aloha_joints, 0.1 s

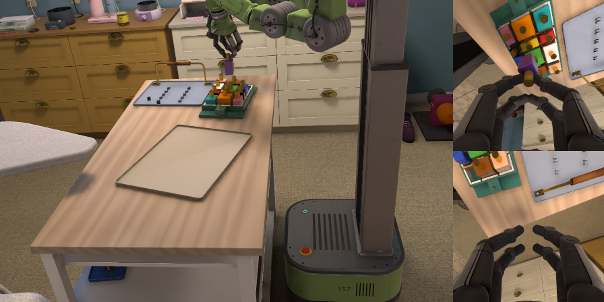R joints 27 -6 83 35 61 -149 54, 483 -402 205, -1 0 -100, 94 -34 -1, 14, tips 18 -15 146, 18 15 147, -18 15 146, -18 -15 146. L joints -39 -4 85 28 66 -135 -116, 409 -147 204, -13 -22 -97, 86 -50 0, 11, tips 18 13 146, 18 -13 146, -18 -5 143, -18 6 143. Torso joints 724. Base. Camera 136 1559 768, 17 -85 -49, -99 -14 -9
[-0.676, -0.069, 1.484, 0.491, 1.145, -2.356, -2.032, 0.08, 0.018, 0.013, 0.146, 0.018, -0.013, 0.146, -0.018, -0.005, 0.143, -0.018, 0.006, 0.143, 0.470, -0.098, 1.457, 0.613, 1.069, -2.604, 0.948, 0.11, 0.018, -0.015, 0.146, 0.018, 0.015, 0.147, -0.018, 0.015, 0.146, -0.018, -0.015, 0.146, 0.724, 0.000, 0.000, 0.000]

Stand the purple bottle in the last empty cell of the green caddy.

[-0.780, 0.000, 1.434, 0.464, 1.125, -2.325, -2.015, 0.00, 0.018, -0.002, 0.139, 0.018, 0.009, 0.136, -0.018, 0.007, 0.136, -0.018, -0.006, 0.136, 0.470, -0.099, 1.458, 0.613, 1.070, -2.605, 0.948, 0.11, 0.018, -0.014, 0.146, 0.018, 0.015, 0.147, -0.018, 0.014, 0.147, -0.018, -0.015, 0.146, 0.724, 0.000, 0.000, 0.000]
